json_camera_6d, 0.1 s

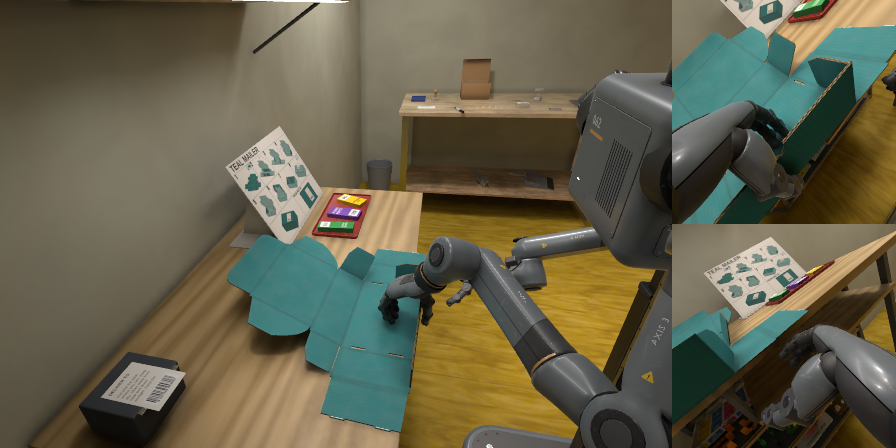R 277 177 1008, -83 54 -13, -41 -44 80, 70, tips 17 3 124, 27 90 125, 6 90 125, -16 90 121. L 166 205 857, 15 87 48, 81 16 -56, 55, tips 17 -12 123, 27 -87 124, 6 -78 124, -15 -76 121. Base. Camera 1506, -4 -87 -49
{"right": {"position": [0.277, 0.177, 1.008], "rotation": [-0.378, -0.715, -0.588, -0.410, -0.441, 0.799], "gripper": 0.070, "thumb": [0.017, 0.003, 0.124], "index": [0.027, 0.090, 0.125], "middle": [0.006, 0.090, 0.125], "ring": [-0.016, 0.090, 0.121]}, "left": {"position": [0.166, 0.205, 0.857], "rotation": [0.559, -0.474, 0.680, 0.815, 0.161, -0.557], "gripper": 0.055, "thumb": [0.017, -0.012, 0.123], "index": [0.027, -0.087, 0.124], "middle": [0.006, -0.078, 0.124], "ring": [-0.015, -0.076, 0.121]}, "base": [0.000, 0.000, 0.000]}

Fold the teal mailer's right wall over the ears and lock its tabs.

{"right": {"position": [0.260, 0.169, 1.006], "rotation": [-0.387, -0.698, -0.602, -0.449, -0.427, 0.785], "gripper": 0.077, "thumb": [0.017, -0.002, 0.124], "index": [0.028, 0.095, 0.125], "middle": [0.006, 0.095, 0.125], "ring": [-0.017, 0.095, 0.121]}, "left": {"position": [0.170, 0.222, 0.862], "rotation": [0.552, -0.470, 0.688, 0.810, 0.108, -0.577], "gripper": 0.052, "thumb": [0.017, -0.013, 0.123], "index": [0.027, -0.083, 0.125], "middle": [0.006, -0.080, 0.125], "ring": [-0.016, -0.076, 0.121]}, "base": [0.000, 0.000, 0.000]}
